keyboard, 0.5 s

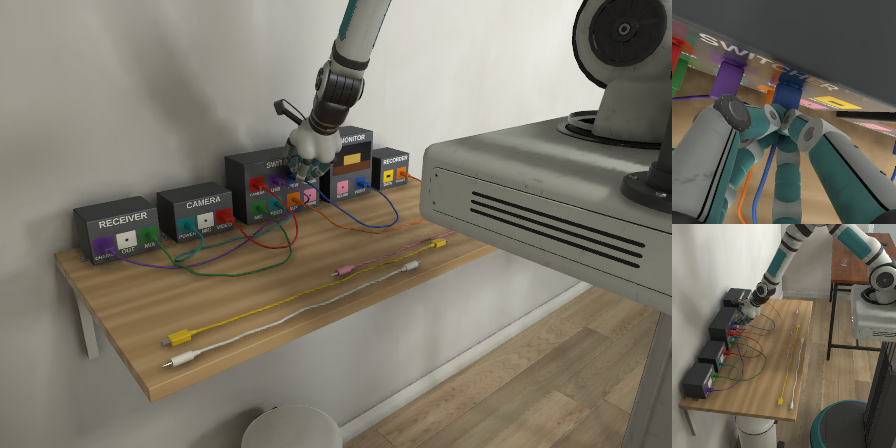R -67 312 1053, -30 80 52, 95 23 20, 3, tips 0 -10 145, 1 -1 147, 8 6 146, -1 8 149, -10 -2 147. Base. Camera 1336, 0 38 93, 100 -1 0

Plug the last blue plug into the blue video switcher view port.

> d4 f1 s5 z50 thumb 0 -4 5 index 5 -2 11 middle 2 3 9 ring -2 4 11 little -4 -2 9
